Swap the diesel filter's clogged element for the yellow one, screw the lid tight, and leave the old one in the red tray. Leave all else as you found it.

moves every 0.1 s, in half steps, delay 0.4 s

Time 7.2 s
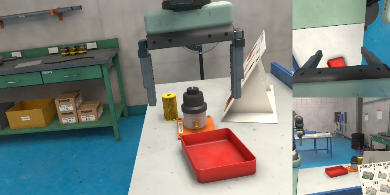C519 R511533350500600500400500508110e423462330

hold
B505500500
B518500500
B534500499
B545500499
B548500499
B542500499
B528500500
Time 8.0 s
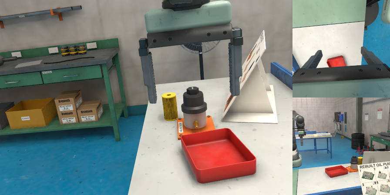C519 R511533355500600500400500508110e424462333

B511500500
hold
hold
hold
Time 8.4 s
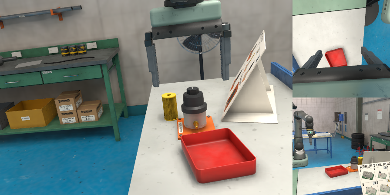C519 R513533375500600500400500509110e425462353

hold
hold
R500496500
R500482500e500482500
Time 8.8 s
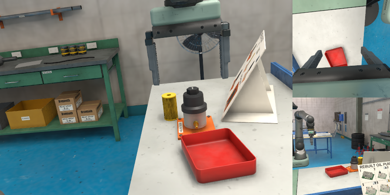C519 R513533375500600500400500509110e426462355

R500466500e500464500
R500456500e500456500
R500450500e500458500
R500450500e500460500
R500458500e500460500
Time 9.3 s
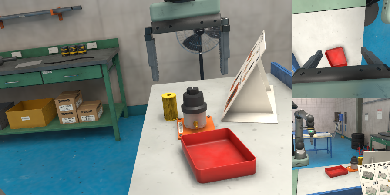C519 R513530375500600500400500509110e426461355

R500470500e502460501
R500486500e502472501
hold
hold
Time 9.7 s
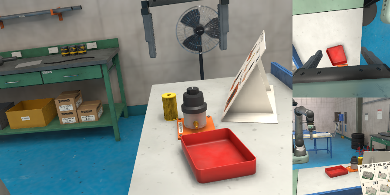C519 R513519375500600500400500509110e425451355

hold
hold
R503508523500516500490
R506518549500532500500
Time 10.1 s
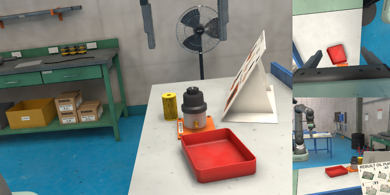C519 R513516375500600500400500509110e426445355

R512530576500544500500
R513536593500554500500
R514538601500558500500
R514538601500558500500
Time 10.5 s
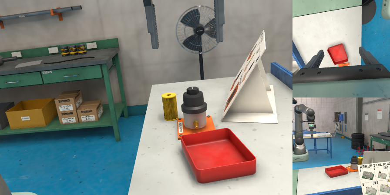C519 R514517379500600500401500517100e426446356

R512538600500558500500
R513540602501558498500
R514540601501558498500
R514538601500558500500
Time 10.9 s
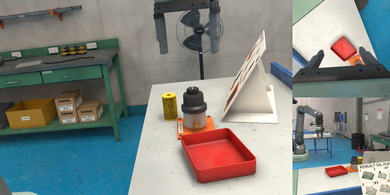C519 R516525399500600500417500555100e434448362

R514540601502558501500
R514540601503558499500
R512538600501558498500
R514538601501558498500e534550566
